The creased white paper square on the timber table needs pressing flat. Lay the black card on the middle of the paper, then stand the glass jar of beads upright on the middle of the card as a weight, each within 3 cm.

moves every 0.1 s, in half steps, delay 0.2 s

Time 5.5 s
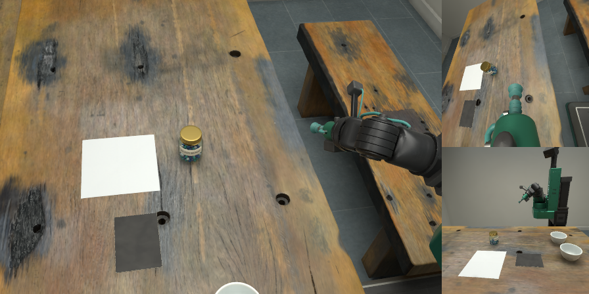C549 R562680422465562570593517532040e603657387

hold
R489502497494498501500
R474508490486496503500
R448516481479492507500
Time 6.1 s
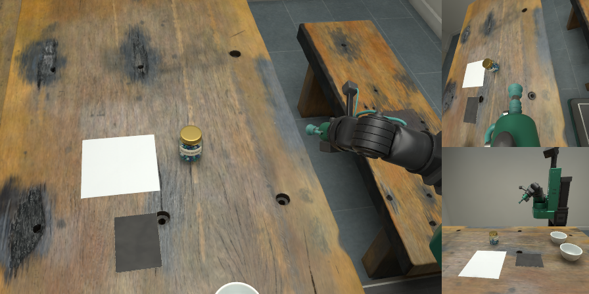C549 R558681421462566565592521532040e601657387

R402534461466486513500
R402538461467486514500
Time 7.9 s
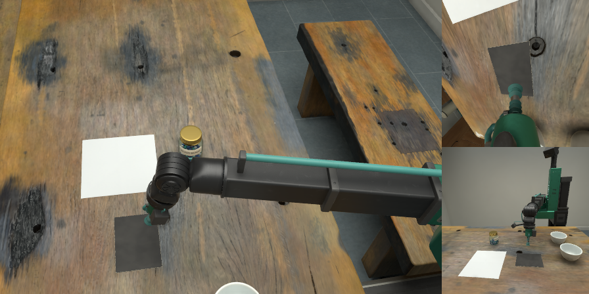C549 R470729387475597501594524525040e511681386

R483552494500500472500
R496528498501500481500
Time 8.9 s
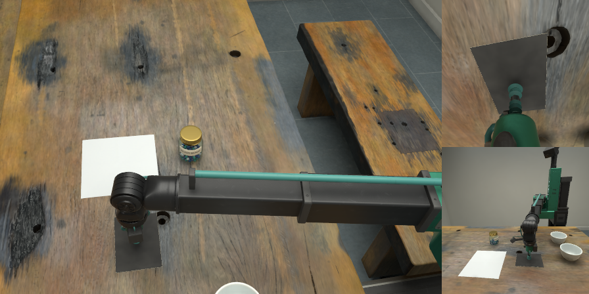C549 R464743384501600500597499524000e489694384

R500512500
R500512500
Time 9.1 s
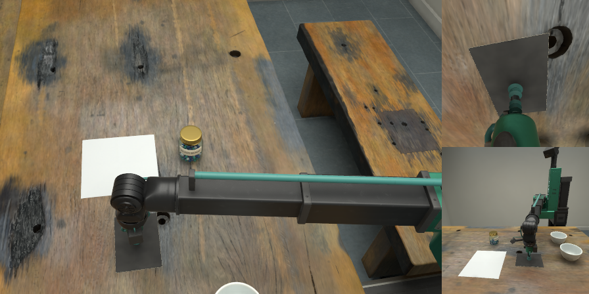C549 R464744384501600500597499524000e489694384

R500510500
R500498500
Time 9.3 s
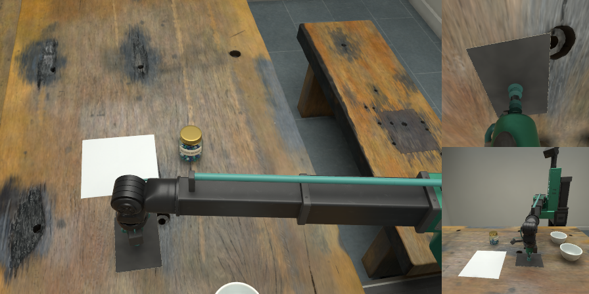C549 R464745384501600500597499524000e489696384

hold
hold
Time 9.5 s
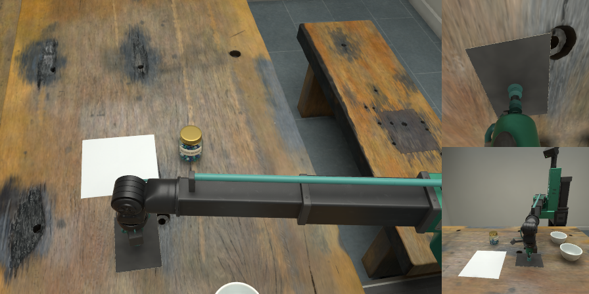C549 R464745384500600500597499524000e488696384

hold
hold
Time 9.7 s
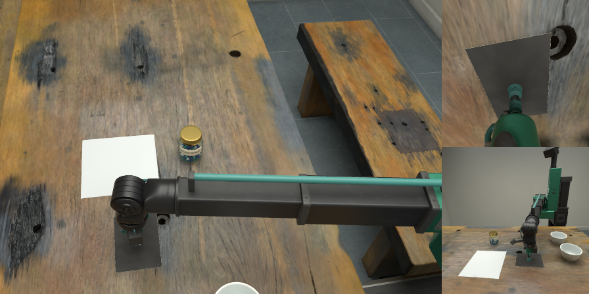C549 R464745384501600500597499524000e488696384

hold
R500488500
R500478500
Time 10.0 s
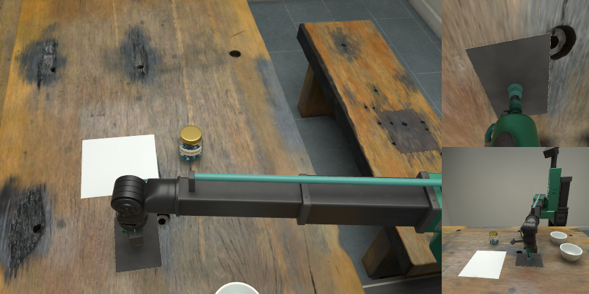C549 R464745384501600500597499524000e488696384

R500472500
R500474500
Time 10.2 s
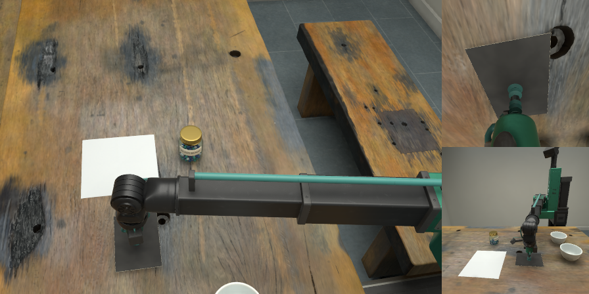C549 R464743384501600500597499524000e488695384

R500484500
hold
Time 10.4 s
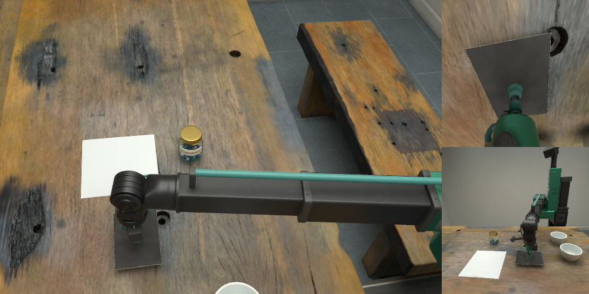C549 R464741384500600500597499524000e489693384

hold
R496498514
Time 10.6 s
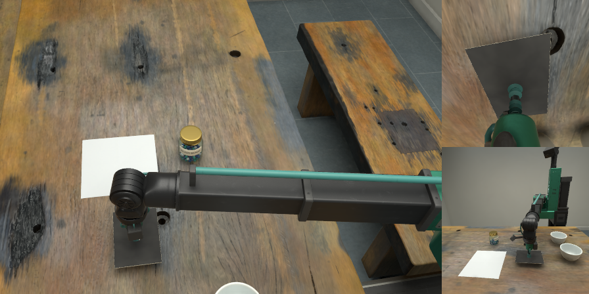C549 R464739384501600500597499524000e489691384

R492496530
R483492551
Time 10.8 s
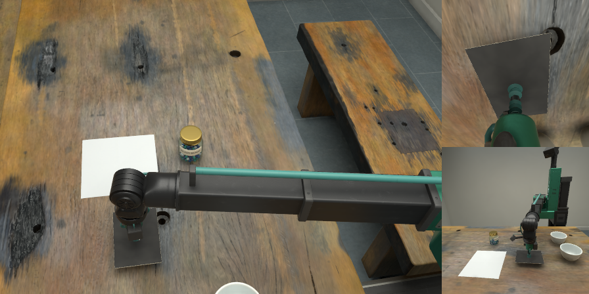C549 R464739384501600500597499524000e489691384

R477490568
R474490584
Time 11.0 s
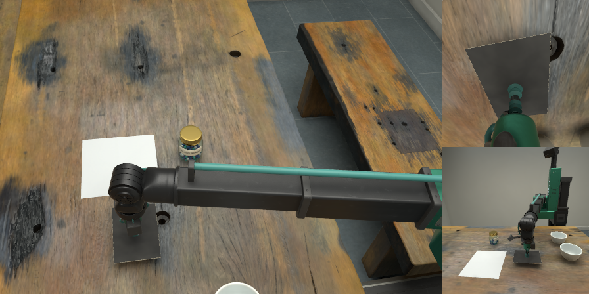C549 R462739388501600500597499524000e488690386

R471490595
R468488598
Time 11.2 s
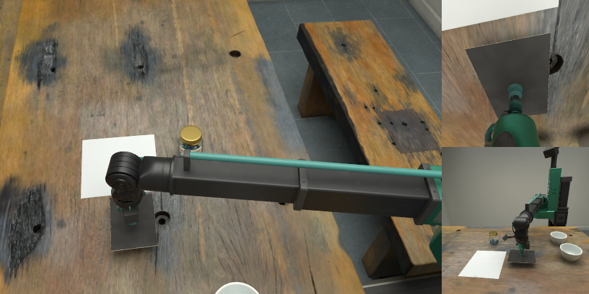C549 R460738396501600500597499524000e485690392

R469490596501500502500
R469492596
